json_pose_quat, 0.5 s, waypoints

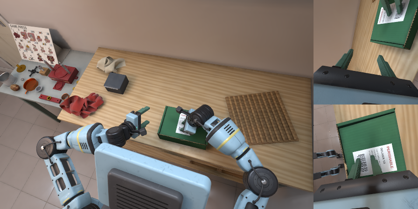R 589 -14 107, 0 42 -91, 100 1 1, 28. L 562 159 213, 79 -26 -55, -57 -1 -82, 70. Base. Camera 250 -121 1034, 41 27 -87, 29 -94 -15
{"right": {"position": [0.589, -0.014, 0.107], "rotation": [0.149, -0.685, -0.697, -0.154], "gripper": 0.028}, "left": {"position": [0.562, 0.159, 0.213], "rotation": [0.242, -0.581, 0.662, -0.407], "gripper": 0.070}, "base": [0.000, 0.000, 0.000]}

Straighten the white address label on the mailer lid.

{"right": {"position": [0.589, -0.014, 0.098], "rotation": [0.139, -0.682, -0.698, -0.166]}, "left": {"position": [0.563, 0.162, 0.215], "rotation": [0.243, -0.582, 0.662, -0.406]}}
